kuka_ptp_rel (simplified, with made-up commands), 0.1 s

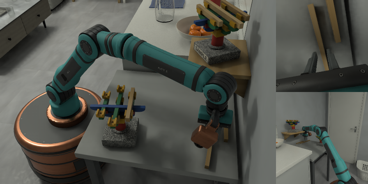R joints 29 38 58 0 84 71, 892 -465 45, 0 0 -100, 98 -18 0, 28. Base. Camera 762 -1138 805, -15 76 -64, 99 14 -7

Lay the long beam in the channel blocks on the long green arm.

PTP_REL {A1 -0.05, A2 -0.01, A3 0.79, A4 0.00, A5 -0.76, A6 0.05}
